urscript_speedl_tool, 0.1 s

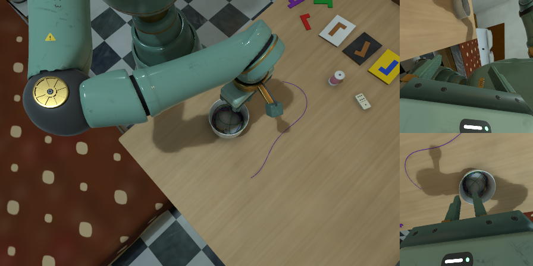R 64 536 223, 1 100 0, -72 0 -69, 28. L 134 475 628, -55 43 -71, -63 -78 1, 110. Camera 666, -7 96 26, 100 8 0

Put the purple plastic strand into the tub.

speedl(in_tool([0.132, -0.180, 0.023, 0.01, 0.01, 1.69]), a=5) # right
rq_move(190) # right
speedl(in_tool([0.000, 0.000, 0.000, 0.00, 0.00, 0.00]), a=5) # left
rq_move(0) # left
